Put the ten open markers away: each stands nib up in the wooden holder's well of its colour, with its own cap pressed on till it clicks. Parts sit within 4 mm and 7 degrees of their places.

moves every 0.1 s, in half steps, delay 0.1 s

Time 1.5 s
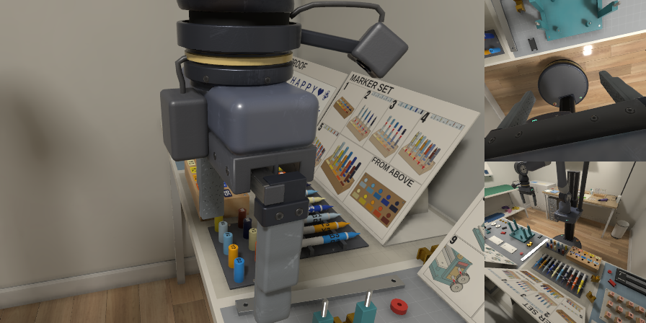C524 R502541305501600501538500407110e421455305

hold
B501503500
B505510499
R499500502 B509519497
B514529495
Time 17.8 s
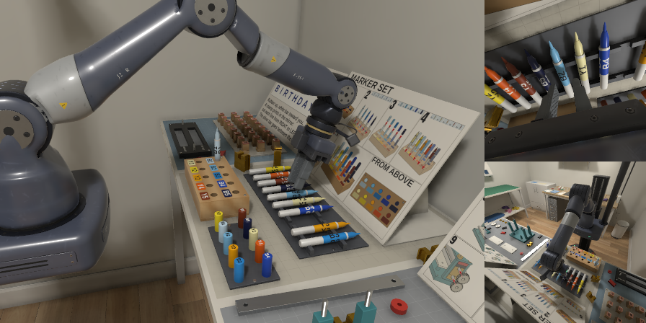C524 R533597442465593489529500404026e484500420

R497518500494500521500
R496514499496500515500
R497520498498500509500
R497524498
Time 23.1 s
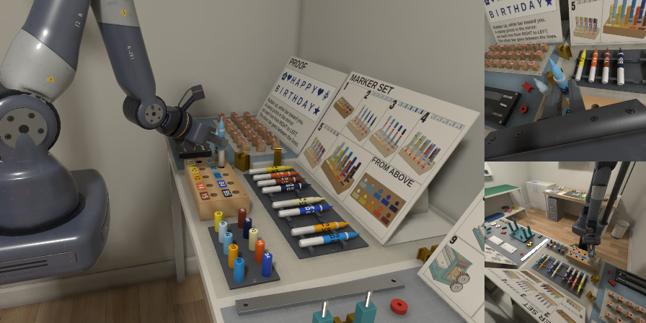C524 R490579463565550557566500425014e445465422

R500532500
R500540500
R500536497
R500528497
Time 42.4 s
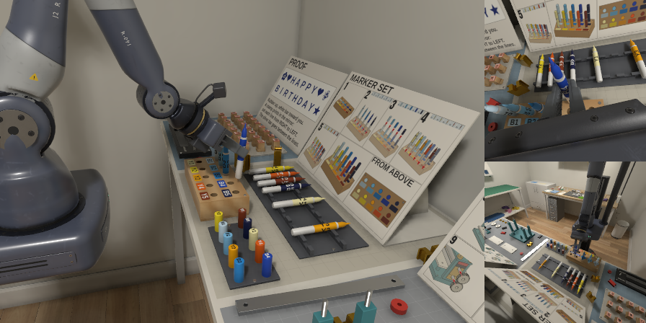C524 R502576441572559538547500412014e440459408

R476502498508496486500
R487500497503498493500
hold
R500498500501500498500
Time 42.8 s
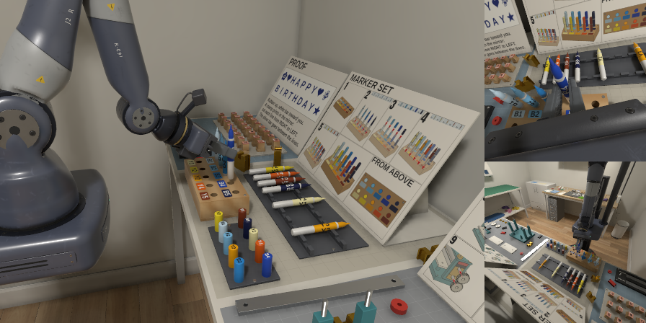C524 R497576441576550542549500413014e446463412

hold
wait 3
R501500498
hold
hold
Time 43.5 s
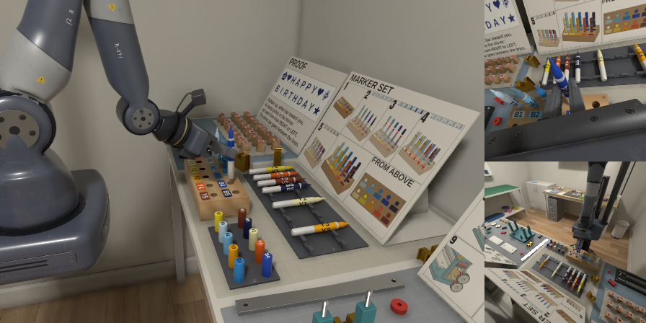C524 R497576441576550542549500413014e447463413

hold
R497508498
R494516498
R497520498
R498522499
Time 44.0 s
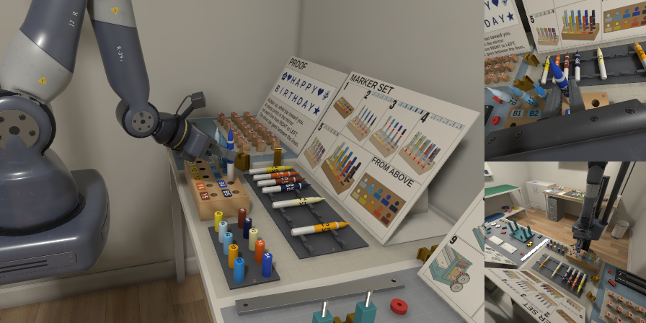C524 R497578441576550542549500413014e449465414

R500532500
R498542499
R500538497
R500530497
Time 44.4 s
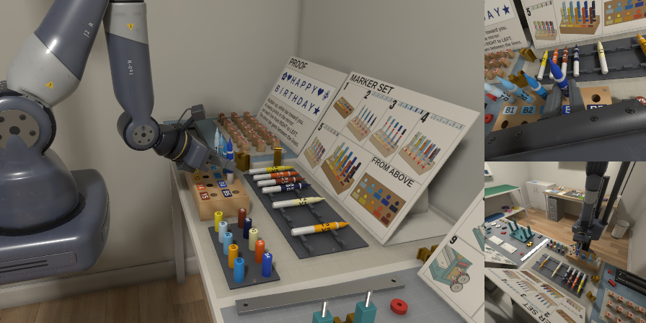C524 R497585441576550542549500413014e459472419

R498516499
hold
R498500499
hold
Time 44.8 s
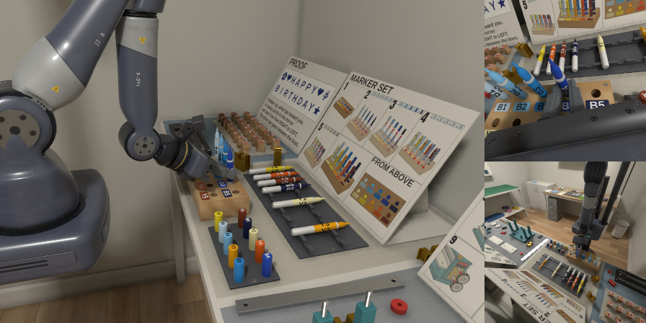C524 R497589441576550542549500413014e464477422

R498500499500500500512
hold
hold
hold
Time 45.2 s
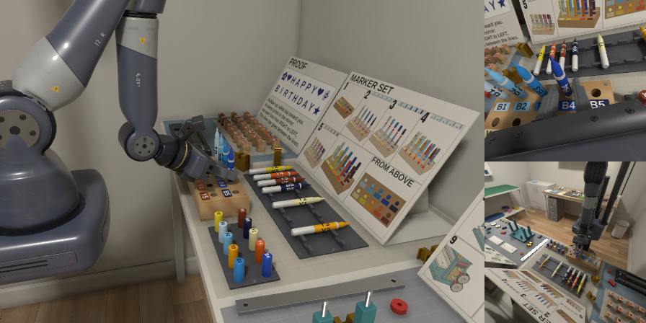C524 R496590441576550542549500413026e464477422

R498496499
R491486493499500502500
R481478485499500504500
R483482476495504509500
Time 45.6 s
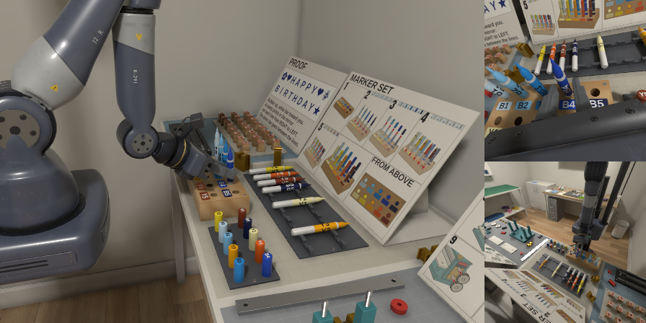C524 R495588440575551542549500413026e462475421

R490490471490506515500
R501496467486506524500
R510500465485508529500
R522498466483510530500
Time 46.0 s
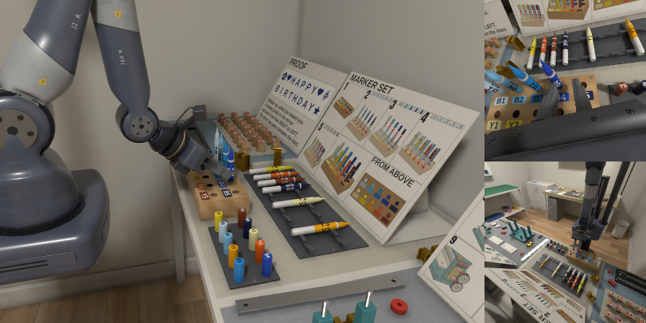C524 R494586434569564534545499411026e451466413

R531492471482508532500
R539488477484508533500
R544486484485508532500
R544488497487506533500
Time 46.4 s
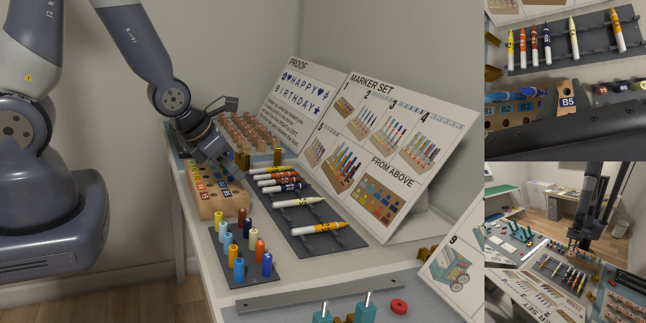C524 R502584429554582522540498408026e440459404

R542492505488506534500
R538498513488506534500
R535502523488504534500
R534510527488504534500
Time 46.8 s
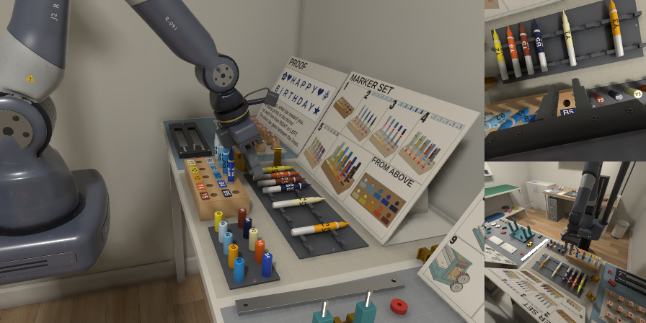C524 R511583431532594512536499407026e443460405

R536516532488504534500
R538522533488504534500
R537526534490504535500
R537526534491504534500
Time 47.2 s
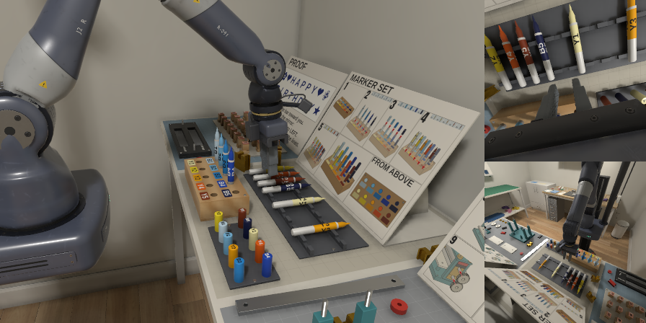C524 R519587439507600502534500406026e457468412

R537526534489504532500
R535526536489504532500
R532524533491504531500
R526518526493502525500
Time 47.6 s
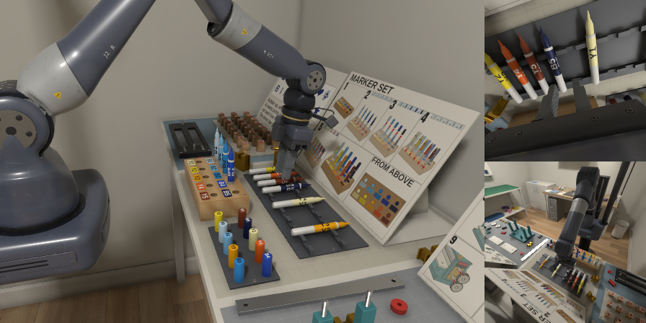C524 R527593447482598494531500405026e473485420

R516512518493502518500
R508506509
hold
R498498499500500500500
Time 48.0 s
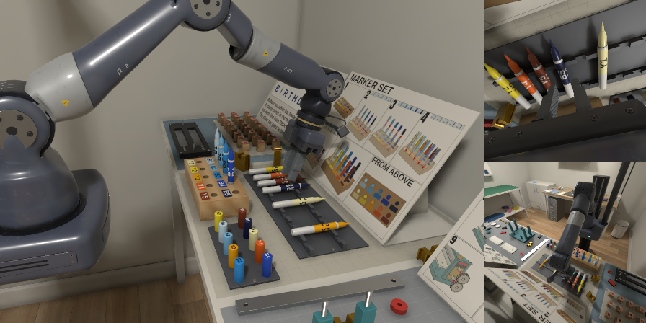C524 R530596450471595490530500405026e481498425

hold
hold
R500504497499500504500
R500510497498500512500
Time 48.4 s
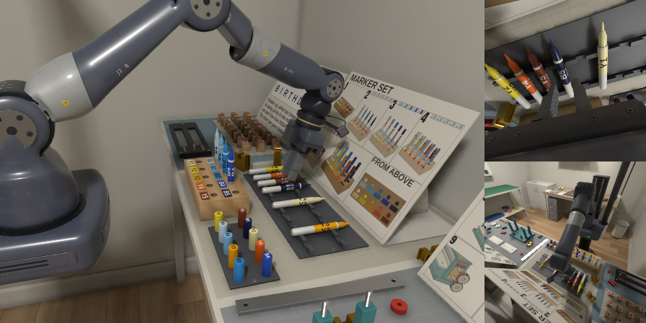C524 R530596450470595490530500405026e481498425

R498516499495502519500
R497518500493502522500
R498518499494500521500
R497516498495500516500
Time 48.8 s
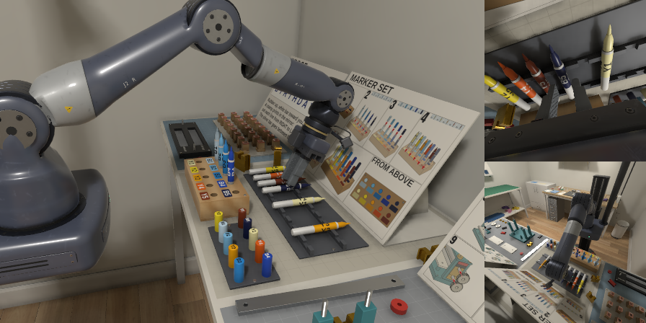C524 R530599451457589487529500404026e486508426

R497520498498500509500
R497524498
R498516499
hold
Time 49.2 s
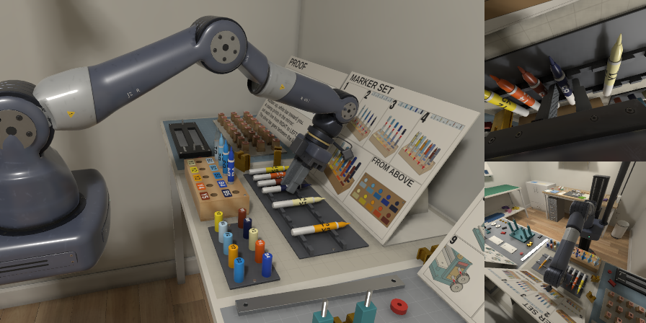C524 R530604450452586485530500404026e489516427

hold
R498498499500500500474
hold
hold
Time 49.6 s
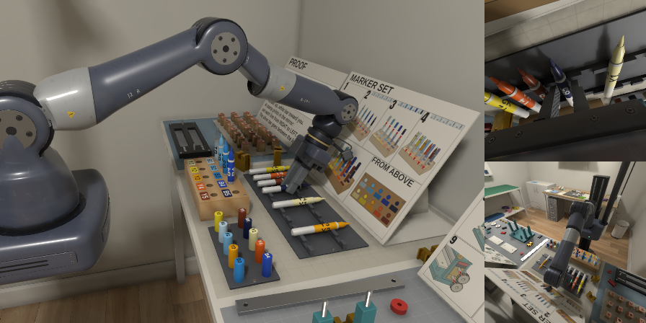C524 R530604450452586485529500404017e489517427

hold
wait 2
R498480499501500498500
R498462499501500496500
R498460493504500488500
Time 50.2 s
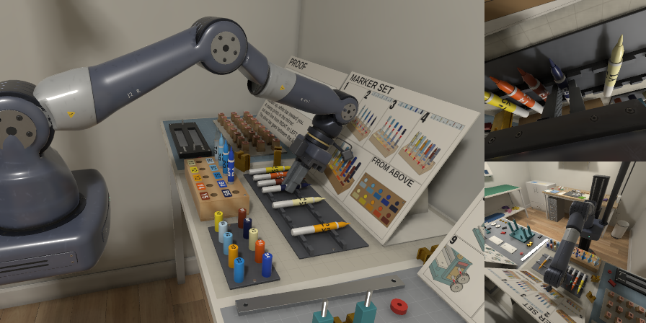C524 R530603450452587485530500404014e488516427

R495470491507498478500
R491474485511498470500
R488478483511498468500
R488478480512498466500
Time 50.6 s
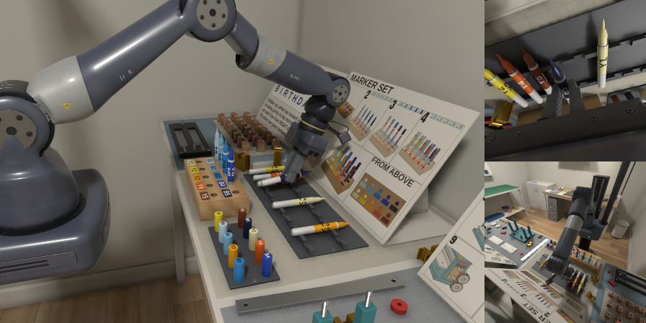C524 R529596449466593490530501405014e482499424

R485476480513498464500
R482474481513498464500
R484474482512498466500
R484474482512498466500
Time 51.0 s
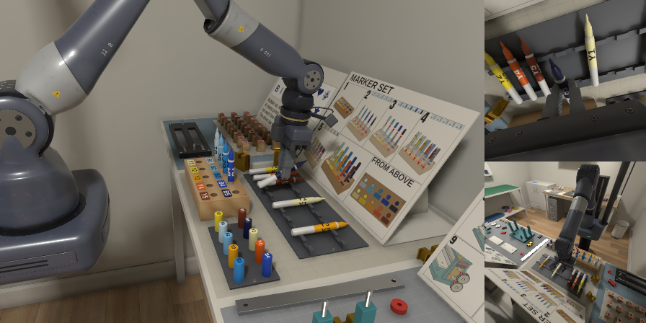C524 R526591445492600499532502405014e470481418

R482474481512498463500
R482472481512498463500
R482472481512498466500
R479472481512498466500
